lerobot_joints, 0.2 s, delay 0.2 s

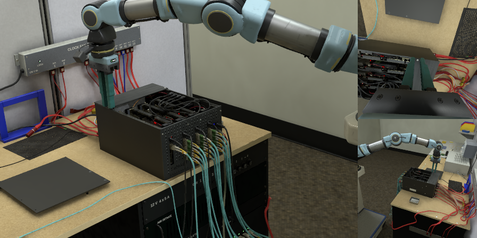R joints 55 62 -26 42 23 80 106, 488 -779 159, 0 0 -100, 4 -100 0, 14. Torso joints 594. Camera 1373 496 720, -62 -69 -37, -73 68 -6
{"j1.pos": 54.6, "j2.pos": 62.1, "j3.pos": -26.0, "j4.pos": 41.7, "j5.pos": 23.2, "j6.pos": 79.8, "j7.pos": 106.0, "grip.pos": 17, "t1.pos": 593.9}

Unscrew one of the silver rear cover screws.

{"j1.pos": 54.7, "j2.pos": 62.3, "j3.pos": -26.0, "j4.pos": 41.2, "j5.pos": 23.2, "j6.pos": 80.1, "j7.pos": 106.2, "grip.pos": 0, "t1.pos": 593.9}
